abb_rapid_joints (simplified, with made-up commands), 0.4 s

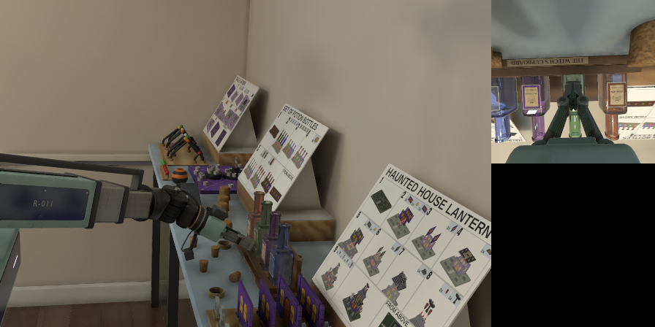R joints -45 75 72 72 -65 -43 -97, 662 411 856, 88 0 -47, 0 100 0, 0. Torso joints 633. Base. Camera 315 -989 1429, 22 94 -25, 98 -21 5
MoveAbsJ [-44.9,74.6,71.8,71.8,-65.2,-43.4,-97.4], v10, fine, tool0;
g_MoveTo 0.0;
Set_torso [632.7];
Set_base [0.0,0.0,0.0];

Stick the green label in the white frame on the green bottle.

MoveAbsJ [-45.1,76.2,68.9,68.9,-63.9,-44.1,-99.3], v40, fine, tool0;
Set_base [0.0,0.3,0.0];
